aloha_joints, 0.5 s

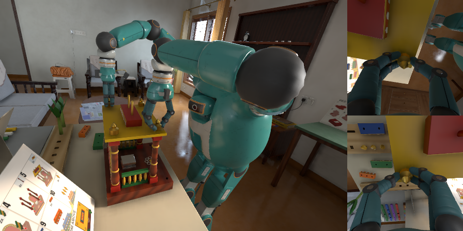R joints 134 48 -120 84 -48 70 134, 519 -122 296, 0 2 -100, 0 100 2, 18, tips 0 -18 145, 12 16 146, -12 17 147. L joints 106 61 -70 118 -72 92 -87, 373 112 295, 0 0 -100, -98 -19 0, 18, tips 0 18 145, 12 -17 146, -12 -18 147. Torso joints 469. Base. Camera 542 579 539, -40 -83 -38, -92 38 12
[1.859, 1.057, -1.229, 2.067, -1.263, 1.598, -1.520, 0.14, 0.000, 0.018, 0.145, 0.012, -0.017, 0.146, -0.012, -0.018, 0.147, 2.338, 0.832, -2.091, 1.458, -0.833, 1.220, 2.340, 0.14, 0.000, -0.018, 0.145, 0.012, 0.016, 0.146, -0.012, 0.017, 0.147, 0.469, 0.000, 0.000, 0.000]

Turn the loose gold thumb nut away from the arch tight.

[1.781, 1.041, -1.134, 2.072, -1.295, 1.660, -2.524, 0.03, 0.000, -0.004, 0.135, 0.012, -0.001, 0.140, -0.012, 0.001, 0.140, 2.365, 0.820, -2.139, 1.466, -0.800, 1.188, 2.516, 0.03, 0.000, 0.004, 0.135, 0.012, -0.002, 0.138, -0.012, -0.002, 0.139, 0.470, 0.000, 0.000, 0.000]
